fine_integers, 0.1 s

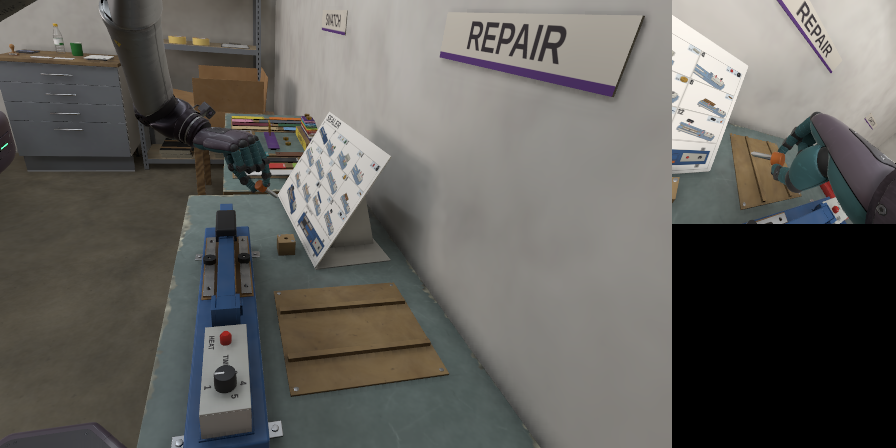R 549 116 217, 45 -25 -86, 74 -44 51, 7, tips 15 31 124, 16 60 125, 6 45 62, -10 43 56, -22 42 51. Base. Camera 497 -621 511, 25 86 -45, 97 -24 8
54865,11606,21708,23024,13206,3784,650,1525,3079,12418,1606,5987,12530,649,4472,6249,-993,4333,5560,-2189,4214,5088,0,0,0

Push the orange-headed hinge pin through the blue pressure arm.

50696,5712,21579,25345,10044,6810,0,1605,4474,11992,1767,4665,12053,646,4478,6248,-1004,4359,5534,-2133,4169,5095,-17,17,3
